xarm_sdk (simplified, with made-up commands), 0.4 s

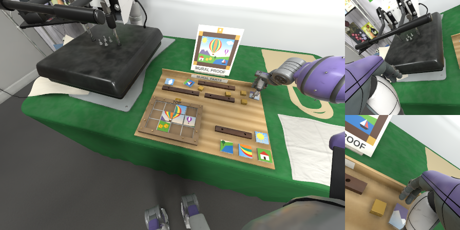R 477 -560 53, 0 1 -100, 76 -65 -1, 62, tips 15 8 124, 24 85 125, 6 86 126, -10 40 66. L 357 239 408, 0 0 -100, -100 0 0, 96, tips 15 12 123, 21 -106 124, 4 -106 125, -13 -107 122. Base. Head -16 57. Camera 158 -20 519, 53 -15 -84, -28 -96 0
right.set_servo_cartesian([476.8, -560.5, 52.7, -179.5, -0.3, 49.4])
right.set_gripper_position(553)
right.move_thumb(15.3, 8.0, 124.2)
right.move_index(23.7, 85.4, 125.4)
right.move_middle(6.2, 85.6, 125.6)
right.move_ring(-9.9, 40.0, 66.1)
left.set_servo_cartesian([357.0, 238.7, 407.7, -180.0, 0.0, -90.1])
left.set_gripper_position(850)
left.move_thumb(15.0, 12.0, 123.1)
left.move_index(21.1, -105.7, 124.2)
left.move_middle(4.0, -106.2, 125.3)
left.move_ring(-12.5, -106.9, 121.5)
base.move(0.0, 0.0, 0.0)
head.move(-16.1, 56.9)

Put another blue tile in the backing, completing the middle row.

right.set_servo_cartesian([476.6, -590.7, 41.6, -179.9, -0.1, 49.1])
right.move_index(23.7, 85.6, 125.4)
right.move_middle(6.1, 85.8, 125.7)
right.move_ring(-9.9, 40.0, 65.5)
left.set_servo_cartesian([357.3, 239.0, 407.9, -180.0, 0.0, -90.1])
base.move(-0.1, 0.0, 0.0)
